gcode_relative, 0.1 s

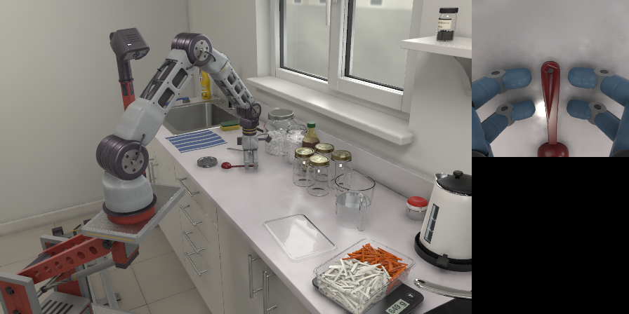R 520 512 908, 0 1 -100, 33 -94 -1, 32, tips 19 -24 131, 18 24 130, -18 24 130, -18 -24 130. Base. Camera 995 -1040 1638, -30 87 -39, 95 31 -5

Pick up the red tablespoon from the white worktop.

G91 G1 X0.0 Y0.0 Z0.0 A0.0 B0.0 C0.0 S30.7
M100 (thumb) 0.0 1.5 0.0
M100 (index) 0.0 -1.9 0.3
M100 (middle) 0.0 -2.0 0.5
M100 (ring) 0.0 1.5 0.0
